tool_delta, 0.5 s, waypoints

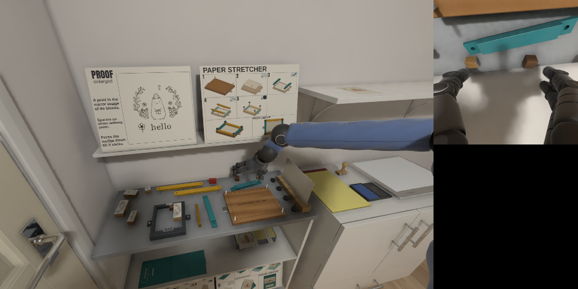R 172 584 770, -17 82 55, -98 -13 -11, 138, tips 0 -81 177, 15 80 179, -15 80 179. Base. Head -16 28. Camera 641, 0 47 88, 100 0 0

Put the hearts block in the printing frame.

R496438493503502512469t500513499i500479499m500479499
